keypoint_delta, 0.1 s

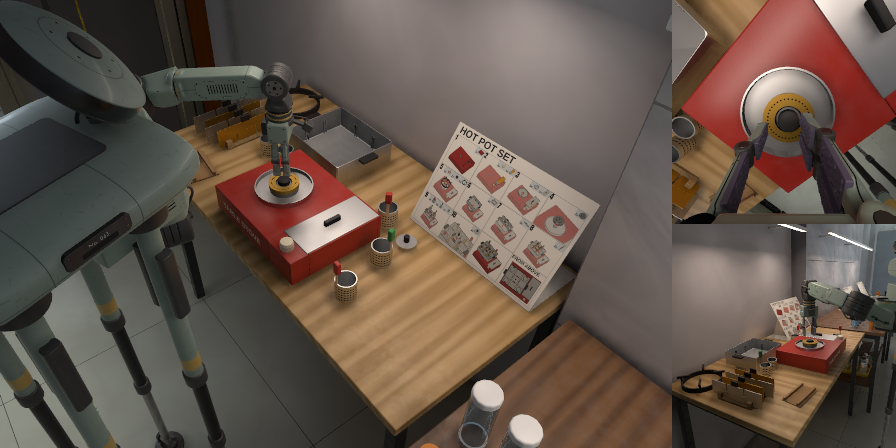R -139 912 1211, 0 100 0, -12 0 -99, 41. Base. Camera 1080, 0 68 73, 100 0 0

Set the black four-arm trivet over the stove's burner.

R509487532498500486502500514
